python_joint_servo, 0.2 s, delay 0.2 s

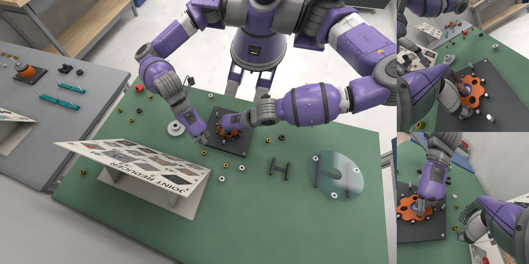R joints 82 44 -49 110 75 -74 -7, 500 -95 102, 0 0 -100, 50 87 0, 25, tips 15 27 124, 24 67 125, 6 67 126, -10 40 67. L joints 126 36 -122 116 97 -27 -10, 398 1 30, -8 -1 -100, -15 99 0, 39, tips 15 -10 124, 15 -83 125, 6 -45 63, -10 -43 56. Torso joints 416. Base. Camera 774 58 696, -42 -24 -88, -36 93 -8
right.servo_j([1.424, 0.769, -0.856, 1.914, 1.302, -1.288, -0.124])
right.gripper.move(0.025)
right.move_thumb(0.015, 0.027, 0.124)
right.move_index(0.024, 0.067, 0.125)
right.move_middle(0.006, 0.067, 0.126)
right.move_ring(-0.010, 0.040, 0.067)
left.servo_j([2.203, 0.626, -2.121, 2.018, 1.687, -0.465, -0.168])
left.gripper.move(0.039)
left.move_thumb(0.015, -0.010, 0.124)
left.move_index(0.015, -0.083, 0.125)
left.move_middle(0.006, -0.045, 0.063)
left.move_ring(-0.010, -0.043, 0.056)
torso.move(0.416)
base.move(0.000, 0.000, 0.000)

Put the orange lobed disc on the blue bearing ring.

right.servo_j([1.338, 0.932, -0.794, 2.060, 1.364, -1.254, -0.128])
right.move_thumb(0.015, 0.027, 0.125)
right.move_index(0.024, 0.066, 0.125)
right.move_ring(-0.010, 0.040, 0.066)
left.servo_j([2.221, 0.636, -2.109, 2.031, 1.695, -0.480, -0.156])
left.gripper.move(0.041)
left.move_thumb(0.015, -0.008, 0.124)
left.move_index(0.015, -0.084, 0.125)
left.move_middle(0.006, -0.045, 0.064)
